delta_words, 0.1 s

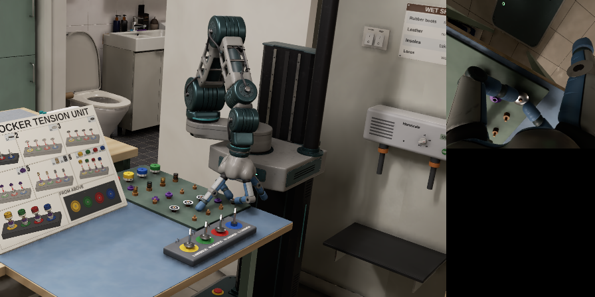R 90 719 1695, -3 100 -2, 60 0 -80, 17, tips 0 -18 127, 120 0 141, 0 18 126, -122 0 140. Base. Camera 722, 3 31 95, 100 -9 0

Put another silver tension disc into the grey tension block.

R up 3 tipaway 0 close 3t500502500i494500505m500498500r505500504 B500500500
